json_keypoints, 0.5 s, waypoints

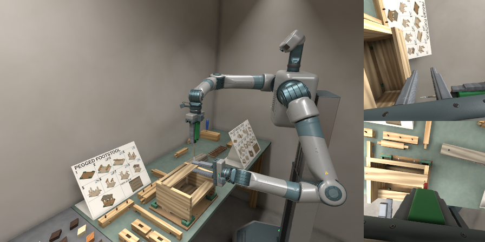R 555 207 348, 0 0 -100, -34 -94 0, 42. L 515 359 260, 94 -32 -11, 10 -4 99, 34. Base. Camera 307 1312 823, 27 -91 -31, -96 -29 1
{"right": {"points": [554.2, 207.3, 467.5, 565.2, 236.3, 347.6, 544.1, 178.2, 347.5]}, "left": {"points": [401.7, 397.2, 272.7, 517.3, 357.7, 286.4, 511.9, 359.8, 233.2]}, "base": [0.0, 0.0, 0.000]}

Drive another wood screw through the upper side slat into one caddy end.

{"right": {"points": [554.8, 205.6, 465.5, 564.1, 229.5, 345.5, 546.4, 181.1, 345.6]}, "left": {"points": [401.8, 397.5, 272.9, 517.4, 358.1, 286.5, 511.9, 359.9, 233.2]}, "base": [-0.4, -0.3, 0.000]}
